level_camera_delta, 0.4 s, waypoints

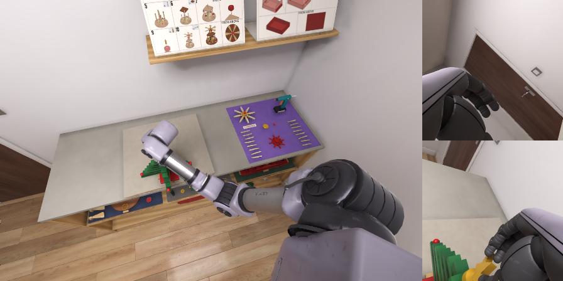R -257 674 377, 0 100 1, -85 0 52, 25, tips 14 27 124, 22 67 125, 5 67 126, -11 40 66, -27 38 59. L -422 549 -168, -63 72 27, 57 67 -47, 42, tips 15 -18 124, 23 -76 125, 5 -75 125, -13 -76 122, -34 -76 109. Base. Head -60 58. Camera 994, 0 84 54, 100 0 0

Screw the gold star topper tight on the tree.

R500499500499394499501t500501499i500500500m500500500r500500500l500500500 L500500500500500500499t500500500i500500500m500501500r500500500l500500500 B500500500
